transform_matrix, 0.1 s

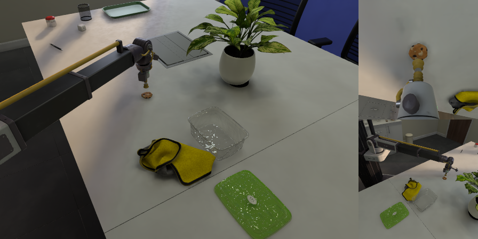R 928 -256 50, 0 0 -100, 0 -100 0, 40. Camera 3 -640 726, 73 18 -66, 24 -97 0
matrix: 1.000 0.000 -0.001 0.928 0.000 -1.000 0.000 -0.256 -0.001 0.000 -1.000 0.050; gripper: 0.040

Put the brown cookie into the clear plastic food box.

matrix: 1.000 0.000 0.000 0.928 0.000 -1.000 0.000 -0.256 0.000 0.000 -1.000 0.018
